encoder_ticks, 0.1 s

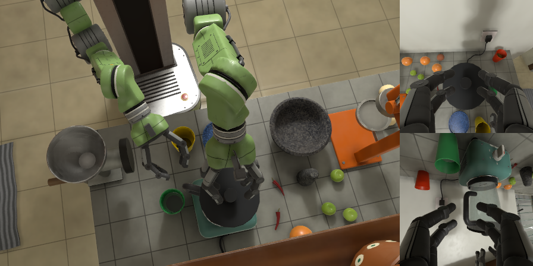R joints -14 1 44 88 158 82 66, 686 -45 1185, 87 24 -44, -26 97 1, 37, tips 18 -27 146, 18 27 147, -18 27 147, -18 -27 147. L joints -11 68 29 32 142 113 -127, 797 59 1323, 58 -11 -81, -19 -98 0, 43, tips 18 30 147, 18 -30 146, -18 -30 146, -18 30 146. Torso joints 788. Camera 853 -33 2043, -26 9 -96, 33 94 0
1892,2061,2552,3046,3847,2978,2796,37,18,-27,146,18,27,147,-18,27,147,-18,-27,147,1921,2820,2377,2411,3669,3337,604,43,18,30,147,18,-30,146,-18,-30,146,-18,30,146,788

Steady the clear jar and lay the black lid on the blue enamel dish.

1893,2068,2548,3039,3850,2972,2797,38,18,-27,146,18,27,146,-18,27,146,-18,-27,146,1922,2819,2372,2412,3673,3330,607,43,18,30,147,18,-30,146,-18,-30,146,-18,30,146,788
